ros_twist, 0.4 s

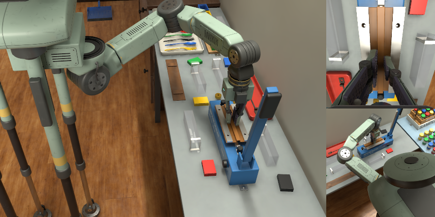R 684 -163 112, 0 0 -100, -100 1 0, 11. Base. Camera 354 -1019 921, 9 75 -66, 99 -11 1

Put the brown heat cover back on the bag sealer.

twist: {linear: {x: 0.000, y: 0.000, z: -0.012}, angular: {x: 0.00, y: 0.00, z: 0.00}}
gripper: {position: 0.000}
cmd_vel: {linear: {x: 0.000, y: 0.000}, angular: {z: 0.000}}
